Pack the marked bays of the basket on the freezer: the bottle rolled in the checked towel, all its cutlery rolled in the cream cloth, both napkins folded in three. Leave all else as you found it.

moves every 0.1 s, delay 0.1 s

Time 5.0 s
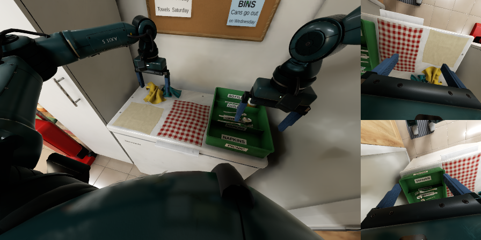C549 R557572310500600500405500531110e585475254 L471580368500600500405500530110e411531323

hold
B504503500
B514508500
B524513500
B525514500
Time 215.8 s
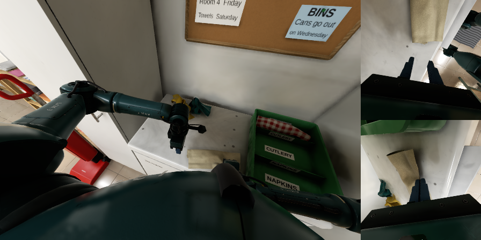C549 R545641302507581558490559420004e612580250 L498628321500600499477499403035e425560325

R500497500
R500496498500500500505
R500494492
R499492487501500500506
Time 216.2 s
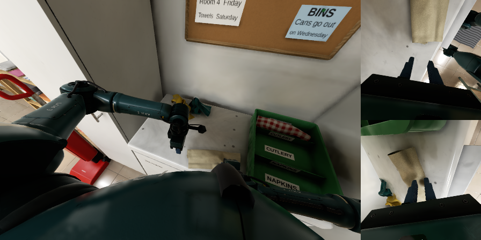C549 R545639301507581558490559420018e613579249 L498628321500600499477499403035e425560325

R498489484
R497486485499500500500
R496485493494500500500
R495487502488500501514
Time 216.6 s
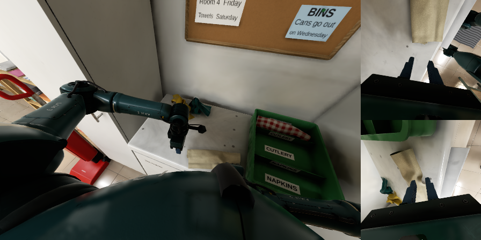C548 R544634295507583556490556418024e614579249 L498628321500600499477499403035e425560325

R493489508485500502500
R494491510485500502523
R494493510485500502500
R495495511485500502519
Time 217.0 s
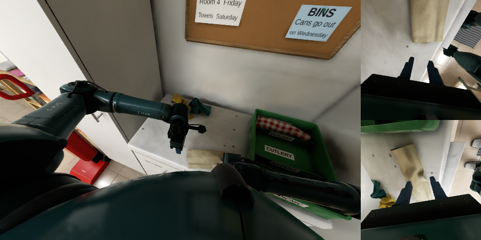C549 R541630299504593537489538408055e612575257 L498628321500600499477499403035e425560325

R496498513485500502500
R497500516486501502511e492491518
R498500519486501502500
R500499521486501502510
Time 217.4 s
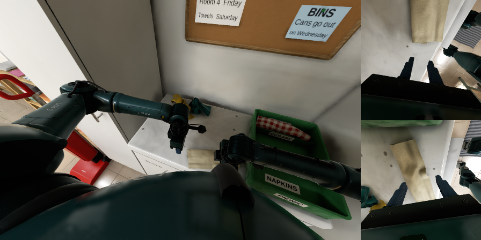C549 R540630305502598517487517402075e608572264 L498628321500600499477499403035e425560325

R501500523486501502500
R501500523487501502500
R500499516492500502500
hold
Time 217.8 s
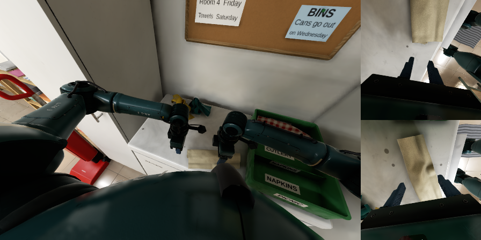C549 R540629314500600500486500401084e603570271 L498628321500600499477499403035e425560325

hold
hold
R499501501 L500497512502507500500
R497502502 L499495523504515499500
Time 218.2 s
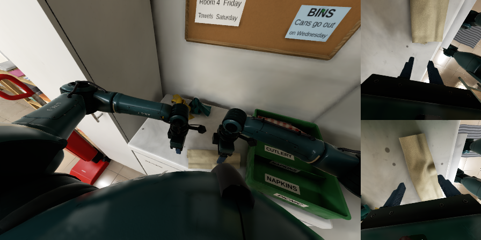C549 R540629314499600500486500401084e602570271 L498628323500600500474500403035e425559325

R495503503500499499500 L499493528505519499500
R495503502 L499494526505519499500
R496503502500499500500 L500493526505519500500
R497503502500499500500 L501495525504519500500
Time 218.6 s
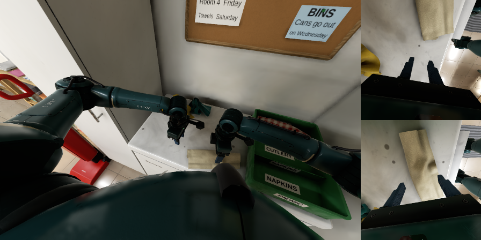C549 R538631315500600500488500401084e600571272 L498625335502600508446507416035e424556326

R497504502 L503495524504519499500
R497504502500499500500 L503496522505518499500
R497504501 L504497522505518500500
R498504501501499500500 L506499520505518501500
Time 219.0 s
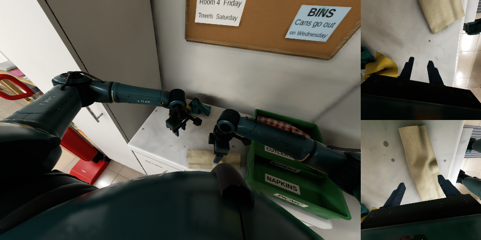C549 R537632316500600500489500401084e599571273 L499623344504599512428512432035e424553326

R499504501 L507500519506519501500
R499505500 L507500519506518502500
R499505500 L506499519506518503500
R499506500 L507499519506518503500
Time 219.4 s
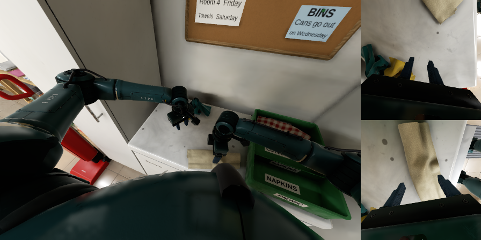C549 R537634316500600501489501401084e599572273 L502623352505598519412513454035e427552328

R499506501 L507500518507518503500
R499506501 L507500518507518503500
R499506501 L507500517507518503500
R499506500 L507500517506518503500
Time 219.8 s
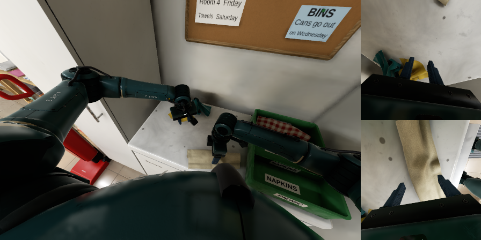C549 R536637317500600501490501401084e598573273 L505623359507596526403512480035e431551329

R499507500 L507500517506518502500
R499507501 L507500517506518502500
R500508500 L507500516507518503500
R500508500 L507500516507518503500
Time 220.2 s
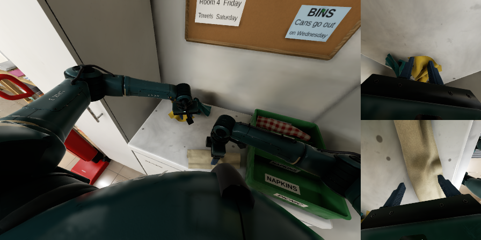C549 R536640317500600501490501401084e597575273 L508623366510594532401509507035e433550329

R500509500 L507500515506518503500
R499509501 L507500515506518503500
R500509500 L507500514506518503500
R500508500 L507500512506516502500
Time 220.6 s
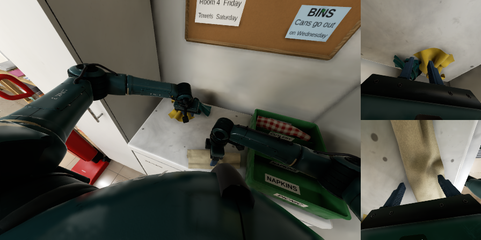C549 R536643317500600501489501401084e596576272 L511623372515592537406502533035e435549330

R500505500 L504500508504510501500
hold
hold
L500500500500500500500
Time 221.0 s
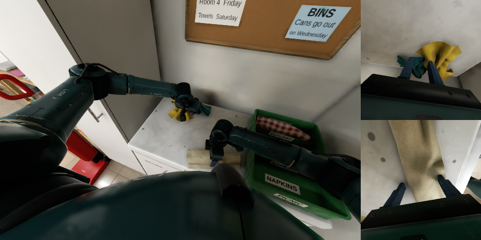C549 R536645317500600501489501401084e596577272 L512623375518591539409500542035e435549330

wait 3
R500500501499500500496
R500500502
R499500502499500500496
hold
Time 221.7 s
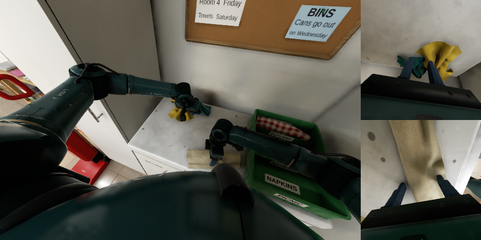C549 R536645317500600500490500401077e595577272 L512623375518591539409500542035e435549330

R500500500500500500496
hold
R501500500500500500496
hold
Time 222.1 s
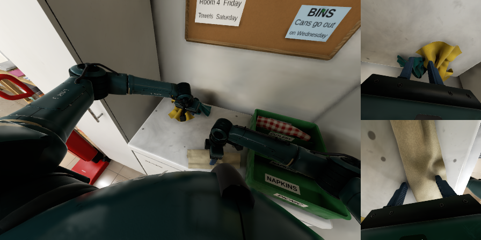C549 R536645317500600500490500401069e595576273 L512623374518591539409500542035e435549330

R500500500500500500496
hold
R500500500500500500496
hold
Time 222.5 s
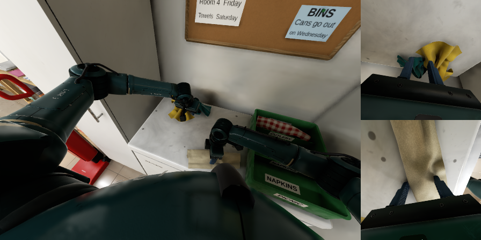C549 R536645317500600500490500401061e595576273 L512623374518591539409500542035e435549330

R500500500500500500496
hold
R500500500500500500496
hold
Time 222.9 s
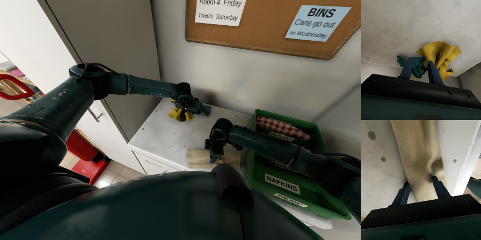C549 R536645317500600500490500401053e595576272 L512623374518591539409500542035e435549330

R500500500500500500496
hold
R500500500500500500496
hold
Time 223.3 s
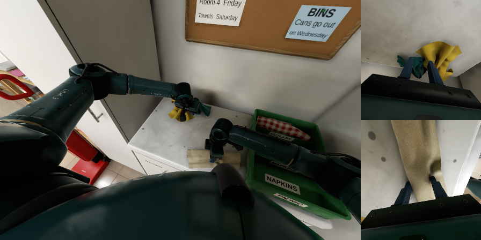C549 R536645317500600500490500401045e595576272 L512623375518591539409500542035e435549330

R500500500500500500496
hold
R500500500500500500496
hold
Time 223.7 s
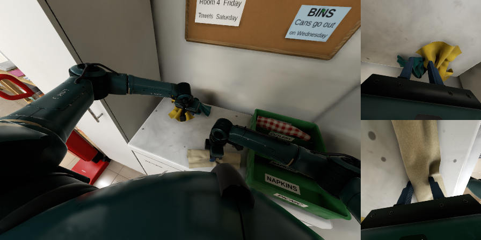C549 R536645317500600500490500401037e595576272 L512623375518591539409500542035e435549330

R500500500500500500496
hold
R500500500500500500496
hold
